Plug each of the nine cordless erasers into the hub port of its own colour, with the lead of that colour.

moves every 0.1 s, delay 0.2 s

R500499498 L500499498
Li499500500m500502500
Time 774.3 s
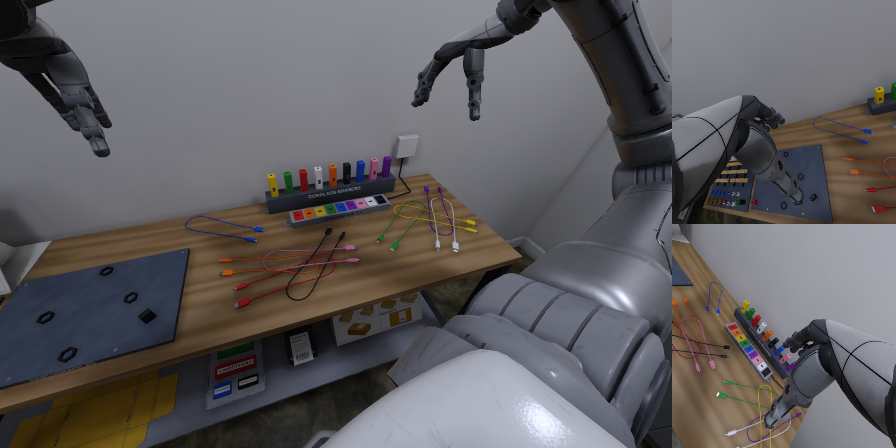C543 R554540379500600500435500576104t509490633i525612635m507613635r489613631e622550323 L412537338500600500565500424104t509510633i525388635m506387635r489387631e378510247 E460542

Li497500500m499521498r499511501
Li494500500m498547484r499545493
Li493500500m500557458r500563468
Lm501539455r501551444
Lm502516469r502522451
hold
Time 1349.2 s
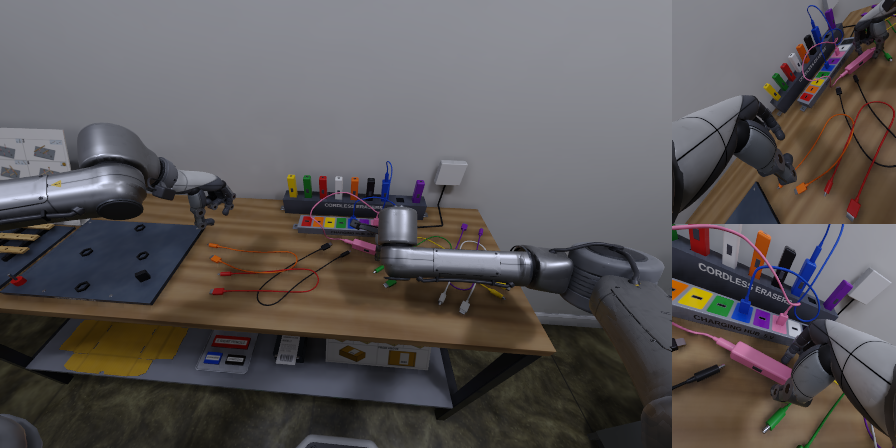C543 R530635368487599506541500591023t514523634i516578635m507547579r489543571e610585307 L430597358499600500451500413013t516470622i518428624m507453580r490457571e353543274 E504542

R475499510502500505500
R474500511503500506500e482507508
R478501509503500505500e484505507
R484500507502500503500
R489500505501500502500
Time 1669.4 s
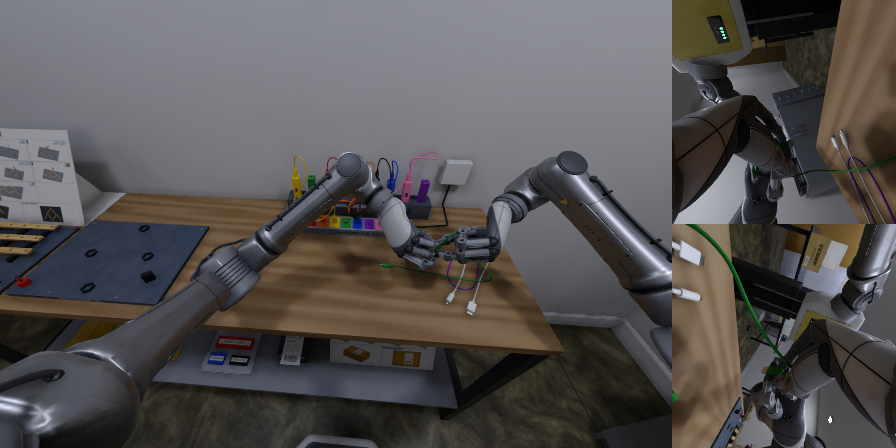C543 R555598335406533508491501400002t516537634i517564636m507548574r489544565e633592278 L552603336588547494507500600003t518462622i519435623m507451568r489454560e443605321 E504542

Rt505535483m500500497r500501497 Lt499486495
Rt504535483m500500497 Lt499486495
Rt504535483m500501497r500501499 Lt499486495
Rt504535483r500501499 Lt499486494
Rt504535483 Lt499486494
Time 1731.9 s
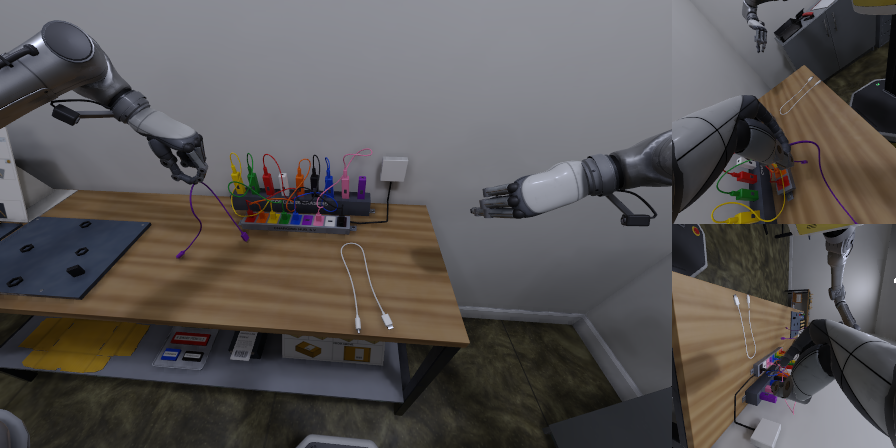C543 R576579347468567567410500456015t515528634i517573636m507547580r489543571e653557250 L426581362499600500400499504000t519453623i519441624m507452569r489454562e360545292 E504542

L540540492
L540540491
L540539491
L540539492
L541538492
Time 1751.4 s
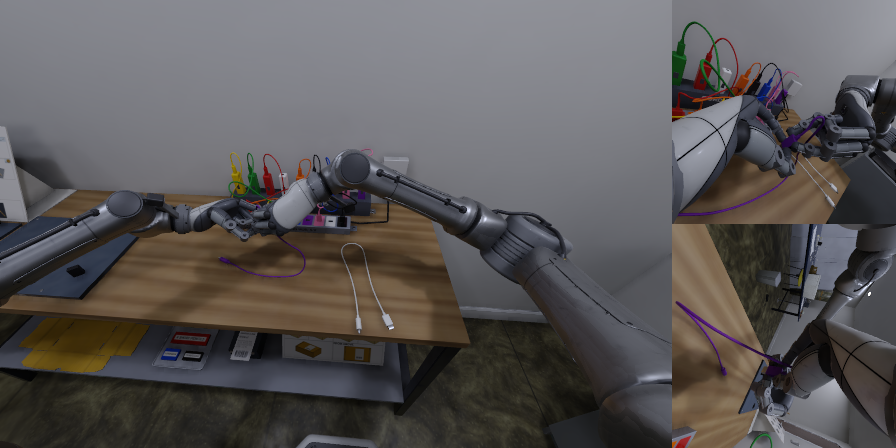C543 R457593350420548535462504408002t516537634i517564636m507548572r489544563e582582320 L455600351587536465463500407003t518461622i519434623m507451567r489454560e354580270 E504542

Rt504536483m500501497r500501498
Rt504536483r500501499
Rt504536483r500501499
Rt504536483 Lt502489496i501511495
Rt504536483 Lt501496499i501505499
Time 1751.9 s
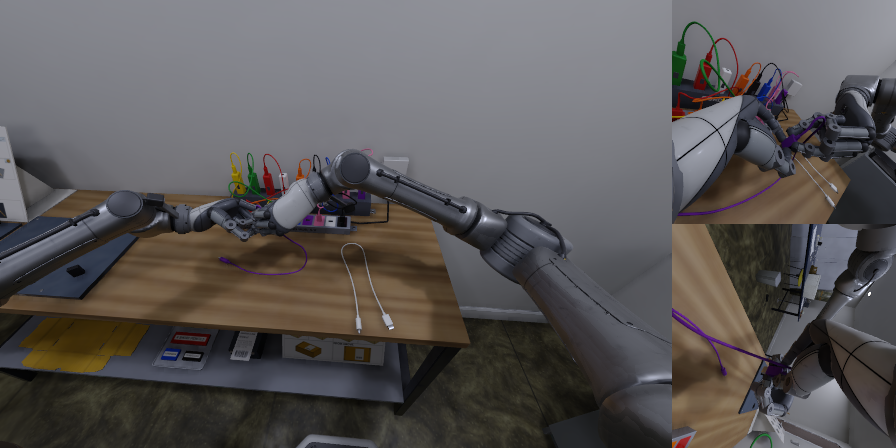C543 R457593350420548535462504408003t516537634i517564636m507549568r489546560e582582320 L455600351587536465463500407003t518461622i519434623m507451567r489454560e354580270 E504542

Rt504536483 Lt500501500i501500500
Rt504536483 Li501500500
Rt504536483 Li500500499
Rt504536483 Lt500501500i500499500
Rt504536483 Lt499503500i499498500
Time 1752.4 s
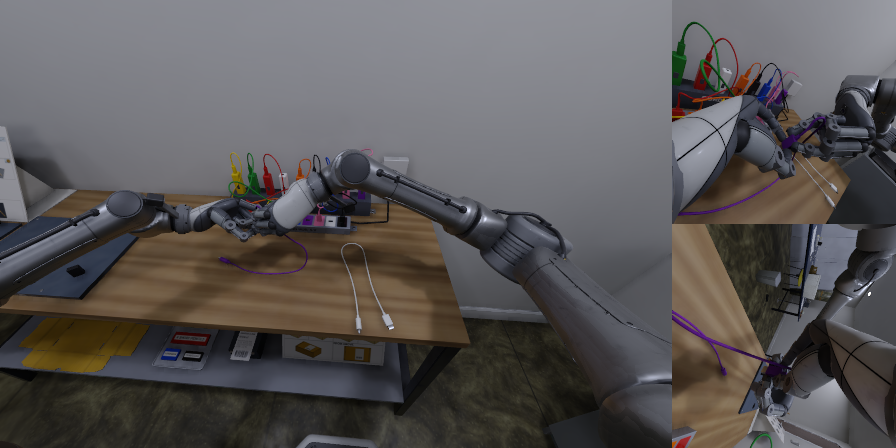C543 R457593350420548535462504408003t516537634i517564636m507549568r489546560e582582320 L455600351587536465463500407005t517463622i519432623m507451567r489454560e354580270 E504542

Rt504536483 Lt499507500i499495500m500501503r500501503
Rt504536483 Li498494500m500501506r500501506
Rt504536483 Li499497500m500500506r500503507
Rt504536483 L500499499t500502500i500501500m500500507r500501506
Rt504536483 L490496503500501501500m500500506r500501505
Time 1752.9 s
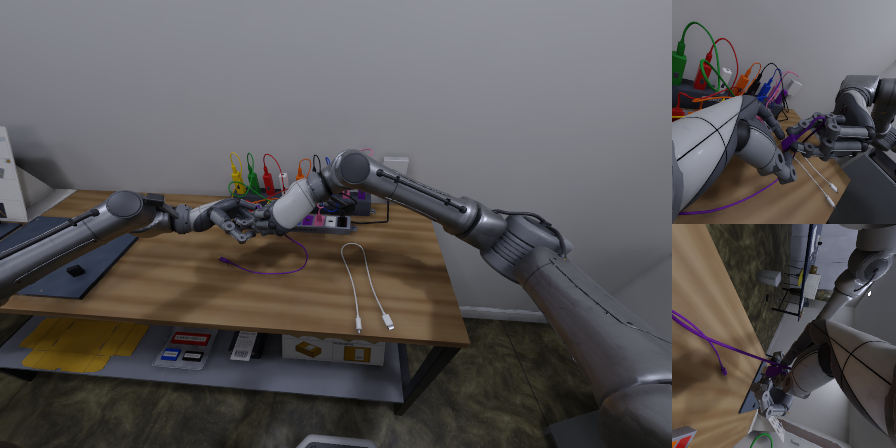C543 R457593350420548536462504408003t516537634i517564636m507549568r489546560e582582320 L455600351587536465463500407015t516470622i517426624m507452574r489456567e354580270 E504542

Rt504536483 L479494507501501503500i500501500m500501505
Rt504536483 L473494509504501508500
Rt504536483 L473496508506501514500
Rt504536483 L475498507507501518500
Rt504536483 L476500507508501519500
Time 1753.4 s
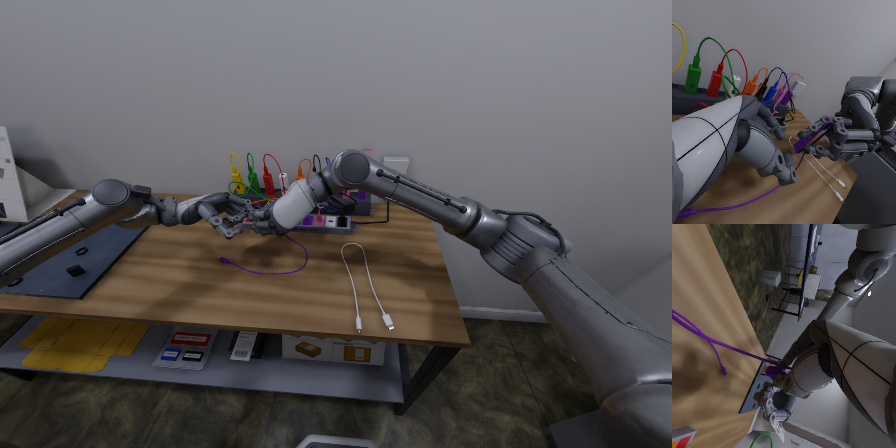C543 R457593350420548536462504408003t516537634i517564636m507549568r489546560e583582320 L445599354582546466462500408014t516471622i518428624m507453580r489457571e353576270 E504542

Rt504536483 L478503506508502519500
Rt504536483 L479504505508502519500
Rt504536483 L481506504508501519500e498481501
Rt504536483 L482507504509501518500e499481502
Rt504536483 L483509503509502518500e499485501
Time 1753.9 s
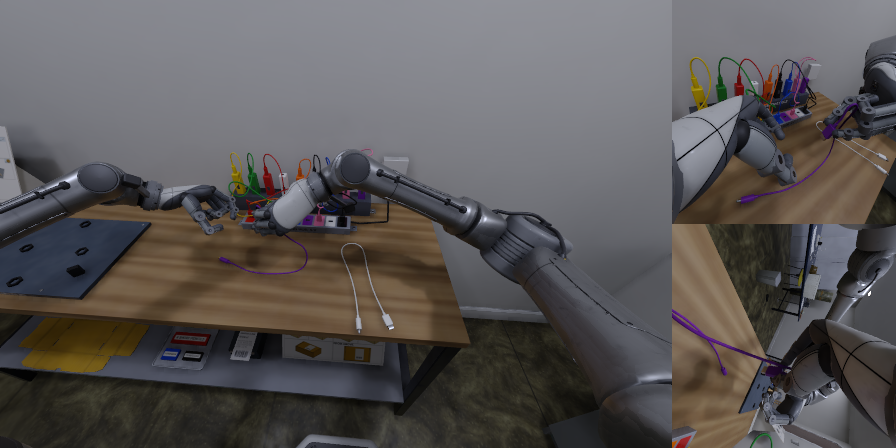C543 R457593350420548536462504408003t516537634i517564636m507549568r489546560e583582320 L431602358558577473459499409014t516471622i518428624m507453580r489457571e351564270 E504542

Rt504536483 L484510503509502519500e500491501
Rt504536483 L484512503509501519500e500496500
Rt504536483 L486514503509501518500e500498500
Rt504536483 L487517502509502518500
Rt504536483 L488518501509502518500
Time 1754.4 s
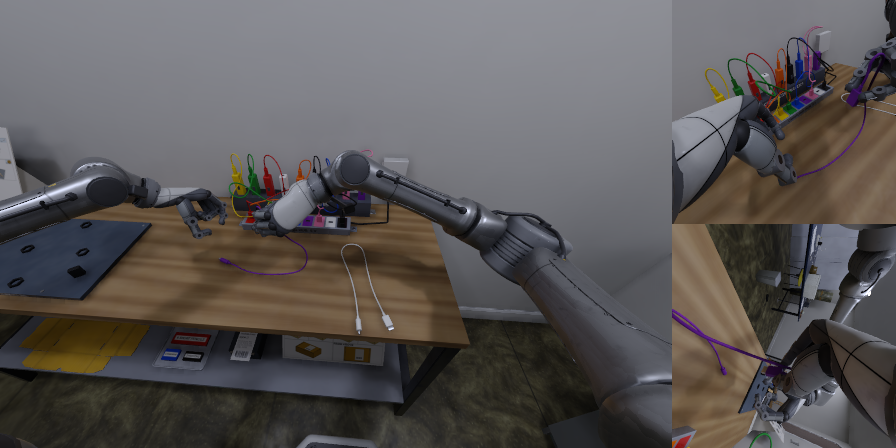C543 R457594350420548535462504408003t516537634i517564636m507549568r489546560e582583320 L422610361533593484457500410014t516471622i518428624m507453580r489457571e350559269 E504542

Rt504536483 L490522501509501519500
Rt504536483 L492525500509501518500
Rt504536483 L495526500507501514500
Rt504536483 L497524499505501509500
Rt504536483 L499516499
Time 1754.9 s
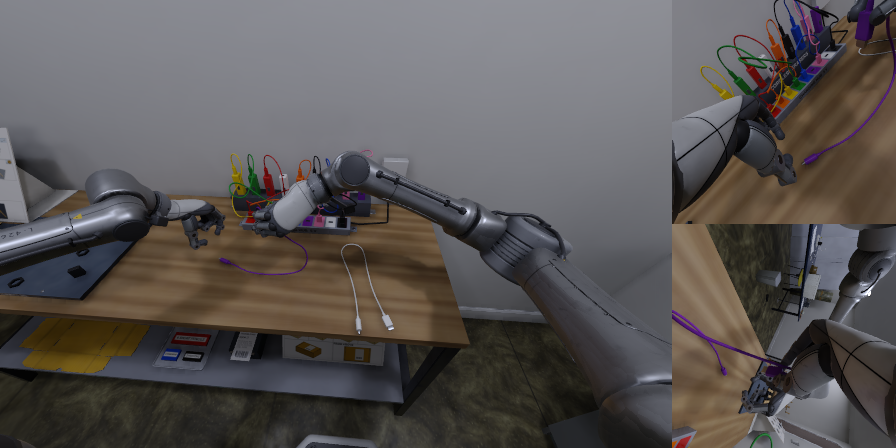C543 R457594350420548536462504408003t516537634i517564636m507549568r489546560e582583320 L415622362504600498455499411014t516471622i518428624m507453580r489457571e351564269 E504542

Rt504536483
Rt504536483
Rt504536483
Rt504536483
Rt504536483
Rt504536483
Rt504536483 L500498499
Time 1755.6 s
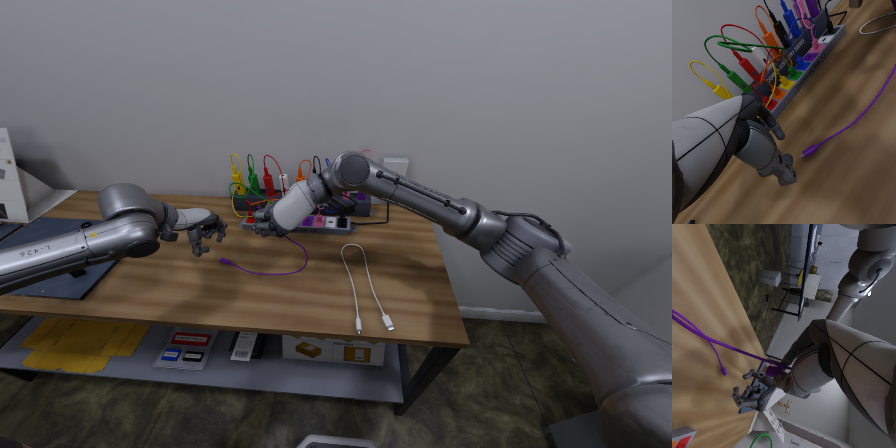C543 R457594350420548536462504408003t516537634i517564636m507549568r489546560e582583320 L415626362500600500455500411014t516471622i518428624m507453580r489457571e351567269 E504542

Rt504536483
Rt504536483
Rt504536483
Rt504536483
Rt504536483 L504505498500499501500t500498500i500503500
Rt504536483 L509517494500497501500i500502499
Rt504536483 L511527493t500500501i500501500
Rt504536483 L507527494t500499500i500501500
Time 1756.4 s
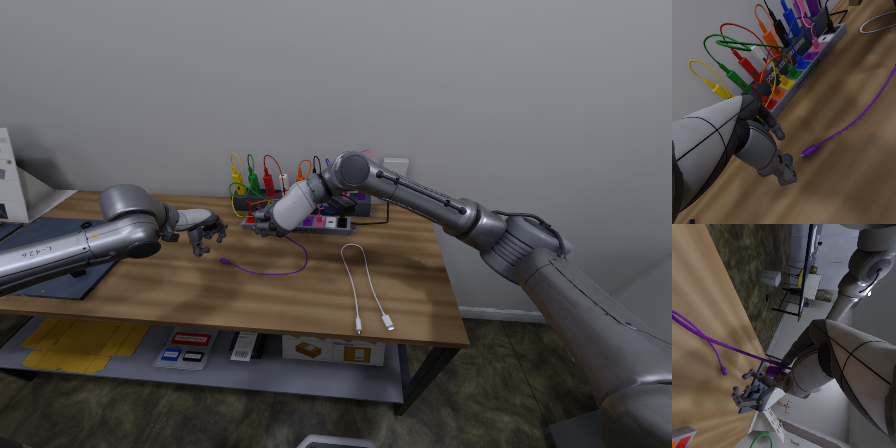C543 R457594350420548536462504408003t516537634i517564636m507549568r489546560e582583320 L416629362499600500456499410012t516469622i518429623m507453580r489457571e352570269 E504542

Rt504536483 L503521497501499500500t500496499i501505499m500500499r500500499
Rt504536483 L500514499t500499500i500501500m500500501r500500501
Rt504536483 L500508499t500496499i500503499m499500500r500500499
Rt504536483 L501504499t500501501i500499501m500500501r500500501
Rt504536483
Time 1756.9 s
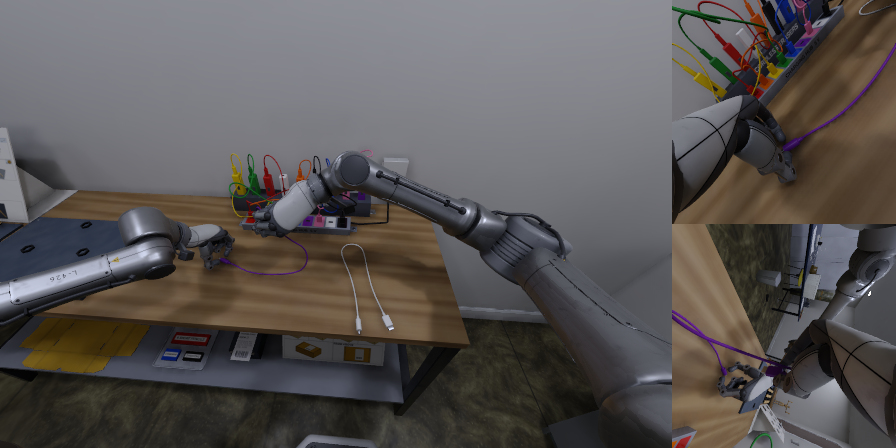C543 R457594350420548536462504408003t516537634i517564636m507549568r489546560e582583320 L417639361499600500458500409007t517466622i518432623m507453580r489457571e353578268 E504542

Rt504536483 L501500499
Rt504536483 Lt500501500i499498501
Rt504536483
Rt504536483
Rt504536483 Lt501497500i500502501
Rt504536483 Lt501495500i501504501
Rt504536483 Lt501495500
Rt504536483 Lt501495500i501505500
